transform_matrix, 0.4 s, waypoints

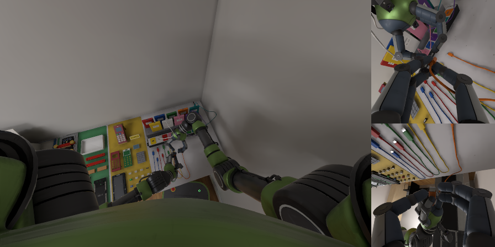R 338 75 122, -69 14 -71, -6 -99 -14, 18, tips 0 -18 129, 12 17 130, -12 17 130. L 308 83 130, 87 -5 -49, -42 -61 -68, 0, tips 0 5 143, 12 -9 147, -12 5 142. Base. Head 3 62. Camera 97 5 953, 47 2 -88, 5 -100 0
right matrix: 0.722 -0.055 -0.689 0.338 0.059 -0.988 0.141 0.075 -0.689 -0.143 -0.711 0.122; gripper: 0.018; thumb: 0.000 -0.018 0.129; index: 0.012 0.017 0.130; middle: -0.012 0.017 0.130
left matrix: 0.267 -0.418 0.868 0.308 -0.793 -0.608 -0.049 0.083 0.548 -0.675 -0.494 0.130; gripper: 0.000; thumb: 0.000 0.005 0.143; index: 0.012 -0.009 0.147; middle: -0.012 0.005 0.142
base: 0.000 0.000 0.000
head: 0.049 1.080

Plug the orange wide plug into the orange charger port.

right matrix: 0.723 -0.055 -0.689 0.343 0.059 -0.988 0.141 0.074 -0.689 -0.142 -0.711 0.122; gripper: 0.017; thumb: 0.000 -0.017 0.129; index: 0.012 0.016 0.131
left matrix: 0.267 -0.418 0.868 0.307 -0.793 -0.608 -0.049 0.084 0.548 -0.675 -0.494 0.130; thumb: 0.000 -0.027 0.119; index: 0.012 0.024 0.128; middle: -0.012 0.023 0.129
head: 0.048 1.079
